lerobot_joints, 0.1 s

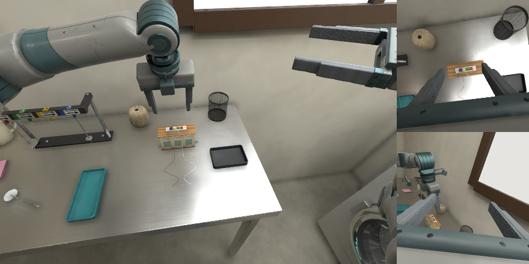R joints 29 45 29 136 -83 76 -5, 490 -296 382, 66 75 -7, 75 -65 13, 128. L joints 96 18 -80 111 79 -99 -90, 585 6 180, 33 0 -94, 0 -100 0, 90. Torso joints 656. Camera 134 -13 532, 69 -10 -72, -14 -99 0
{"right_j1.pos": 29.1, "right_j2.pos": 45.0, "right_j3.pos": 29.1, "right_j4.pos": 135.7, "right_j5.pos": -82.7, "right_j6.pos": 75.7, "right_j7.pos": -5.2, "right_grip.pos": 100, "left_j1.pos": 95.6, "left_j2.pos": 18.0, "left_j3.pos": -80.0, "left_j4.pos": 110.6, "left_j5.pos": 79.4, "left_j6.pos": -99.4, "left_j7.pos": -89.6, "left_grip.pos": 70, "t1.pos": 656.1}

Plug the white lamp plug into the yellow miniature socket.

{"right_j1.pos": 29.1, "right_j2.pos": 45.0, "right_j3.pos": 29.0, "right_j4.pos": 135.7, "right_j5.pos": -82.7, "right_j6.pos": 75.7, "right_j7.pos": -5.2, "right_grip.pos": 100, "left_j1.pos": 96.1, "left_j2.pos": 17.9, "left_j3.pos": -79.7, "left_j4.pos": 110.5, "left_j5.pos": 80.1, "left_j6.pos": -99.8, "left_j7.pos": -89.6, "left_grip.pos": 70, "t1.pos": 656.1}
